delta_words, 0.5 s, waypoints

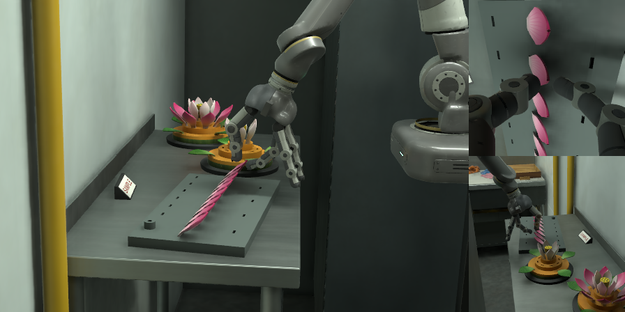R 36 435 1689, -40 91 10, 88 41 -23, 13, tips 0 -19 176, 30 124 157, 0 17 178, -30 125 157. Base. Camera 527, 1 25 97, 100 -2 0

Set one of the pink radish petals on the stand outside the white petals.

R left 7 down 16 away 2 tipaway 0 close 12t500509500i500499501m500492500r500500500 B500500500
